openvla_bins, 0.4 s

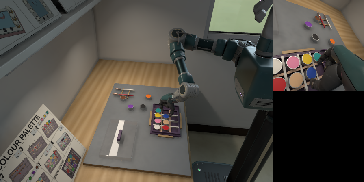R 161 113 1115, -2 82 58, -61 -47 64, 27, tips 15 18 124, 15 76 125, 6 44 70, -10 41 63, -22 40 57. Base. Camera 798, 1 -82 -57

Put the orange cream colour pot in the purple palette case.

104 86 163 128 128 128 76 128 128 128 128 128 128 128 128 129 128 128 129 128 127 129 128 128 128
